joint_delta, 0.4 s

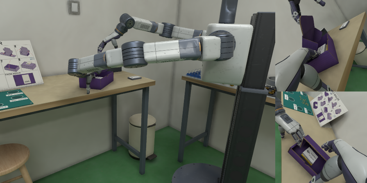R joints 97 17 -86 75 71 -70 41, 673 -4 1012, 0 -1 -100, 95 32 0, 96, tips 16 -12 123, 21 106 124, 4 106 125, -12 107 121, -28 105 102. L joints 84 27 -106 39 -12 59 87, 715 145 856, 12 -40 -91, -23 88 -42, 96, tips 16 14 122, 21 -108 124, 3 -98 127, -12 -107 121, -28 -103 103. Torso joints 614. Camera 98 1114 1186, 31 -90 -31, -94 -34 3

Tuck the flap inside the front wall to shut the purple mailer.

R499499500496501501497500t500500500i500500500m499500500r500500500l500499500 L490498512488508509489500t499496501i500503501m500497501r500501500l499499500
